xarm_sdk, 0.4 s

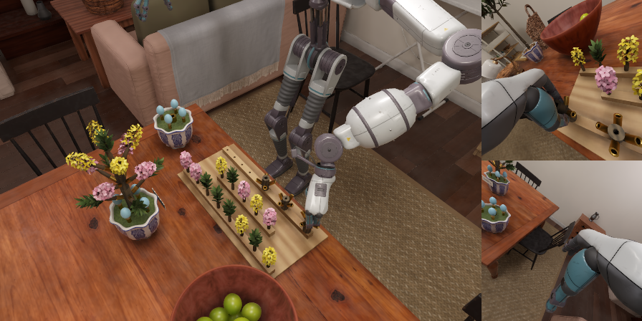R 468 -504 1114, 0 0 -100, 100 0 0, 119, tips 21 -14 152, 30 130 154, 6 130 155. L 623 587 868, 0 0 -100, -76 -65 0, 12, tips 21 -35 153, 23 -79 154, 9 -55 82. Base. Camera 1184 900 1866, -42 -50 -76, -75 66 -1
right.set_servo_cartesian([468.2, -504.2, 1114.3, -179.9, 0.0, 90.0])
right.set_gripper_position(850)
right.move_thumb(21.3, -13.6, 151.9)
right.move_index(30.0, 129.6, 153.6)
right.move_middle(5.7, 130.3, 154.5)
left.set_servo_cartesian([622.6, 586.6, 868.2, -179.9, -0.3, -49.1])
left.set_gripper_position(83)
left.move_thumb(21.4, -35.0, 153.1)
left.move_index(23.3, -79.4, 154.4)
left.move_middle(8.6, -54.8, 81.5)
base.move(0.0, 0.0, 0.0)

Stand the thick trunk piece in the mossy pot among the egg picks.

right.set_servo_cartesian([468.4, -504.0, 1114.3, -179.8, 0.0, 90.0])
left.set_servo_cartesian([624.3, 572.4, 916.3, -180.0, -0.2, -49.2])
left.set_gripper_position(0)
left.move_thumb(22.1, -42.5, 151.6)
left.move_index(24.3, -72.2, 152.5)
left.move_middle(8.6, -54.8, 78.7)
base.move(0.0, 0.2, 0.0)
